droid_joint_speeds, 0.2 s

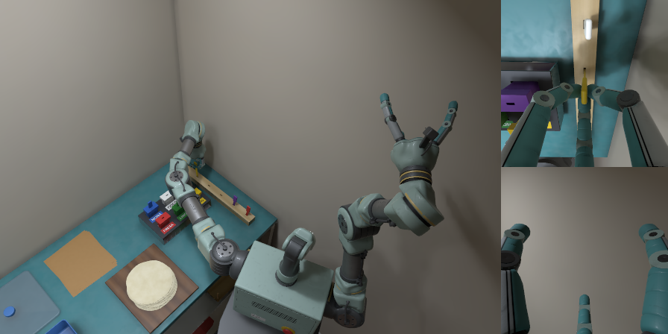R joints 164 -16 34 57 33 -147 165, 230 -145 982, 96 21 18, 27 -86 -44, 142, tips 0 -82 147, 71 41 147, -71 41 147. L joints 87 58 -80 50 -135 116 -36, 534 580 121, 0 0 -100, 98 19 0, 3, tips 0 10 146, 8 -5 146, -7 -4 146. Torso joints 382. Base. Camera -511 -8 1533, 62 19 -76, 37 -93 7

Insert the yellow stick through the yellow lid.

[0.00, 0.00, 0.00, 0.00, 0.00, 0.00, 0.00, 0.00, 0.000, 0.000, 0.000, 0.000, 0.000, 0.000, 0.000, 0.000, 0.000, 0.43, 0.09, -0.15, 0.23, -0.28, 0.59, 0.73, 1.00, 0.000, 0.000, 0.000, 0.000, 0.000, 0.000, 0.000, 0.000, 0.000, 0.000, 0.000, 0.000, 0.00]
